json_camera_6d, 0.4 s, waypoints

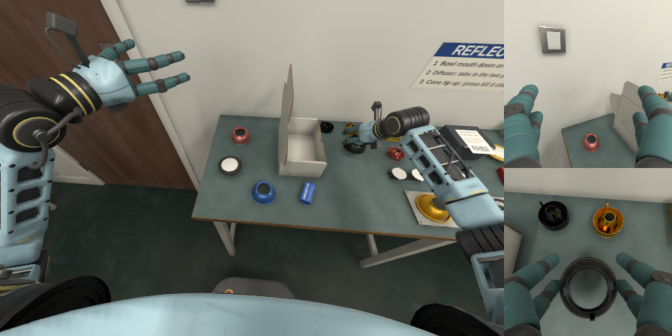R 387 -113 691, 0 1 100, 100 -1 0, 65, tips 19 -41 131, 19 40 131, -19 43 131, -19 -42 131. L -189 -209 364, 50 -66 56, 86 38 -32, 112, tips 19 66 131, 19 -66 131, -19 -66 131, -19 66 131. Base. Camera 1364, 0 -58 -82
{"right": {"position": [0.387, -0.113, 0.691], "rotation": [-0.010, -1.000, 0.013, 1.000, -0.010, 0.004], "gripper": 0.065, "thumb": [0.019, -0.041, 0.131], "index": [0.019, 0.040, 0.131], "middle": [-0.019, 0.043, 0.131], "ring": [-0.019, -0.042, 0.131]}, "left": {"position": [-0.189, -0.209, 0.364], "rotation": [-0.001, -0.643, -0.766, 0.864, 0.384, -0.324], "gripper": 0.112, "thumb": [0.019, 0.066, 0.131], "index": [0.019, -0.066, 0.131], "middle": [-0.019, -0.066, 0.131], "ring": [-0.019, 0.066, 0.131]}, "base": [0.000, 0.000, 0.000]}

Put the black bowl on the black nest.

{"right": {"position": [0.467, -0.108, 0.663], "rotation": [0.249, -0.968, -0.007, 0.953, 0.246, -0.176], "gripper": 0.065, "thumb": [0.019, -0.041, 0.131], "index": [0.019, 0.041, 0.131], "middle": [-0.019, 0.033, 0.131], "ring": [-0.019, -0.032, 0.130]}, "left": {"position": [-0.190, -0.209, 0.365], "rotation": [-0.001, -0.643, -0.766, 0.864, 0.384, -0.324], "gripper": 0.112, "thumb": [0.019, 0.066, 0.131], "index": [0.019, -0.066, 0.131], "middle": [-0.019, -0.066, 0.131], "ring": [-0.019, 0.066, 0.131]}, "base": [0.000, 0.000, 0.000]}
